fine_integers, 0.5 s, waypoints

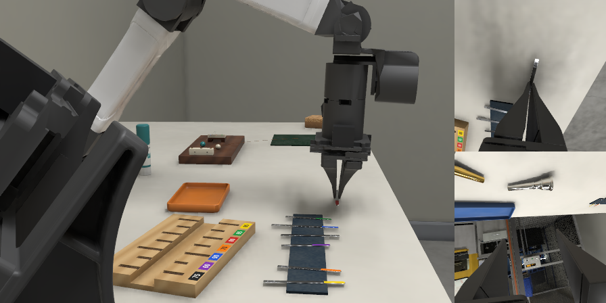R 304 -346 118, 70 34 -63, -42 91 2, 75. L 481 268 24, -4 0 -100, 99 -10 -4, 4. Camera 381 -558 257, -8 98 -20, 100 8 -2
30390,-34613,11824,-4774,22196,2547,7500,48140,26763,2420,-23084,-20935,521,371

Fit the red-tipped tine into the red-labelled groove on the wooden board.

30391,-34609,11823,-4775,22196,2548,7500,44711,23335,7310,-19396,-24527,291,0
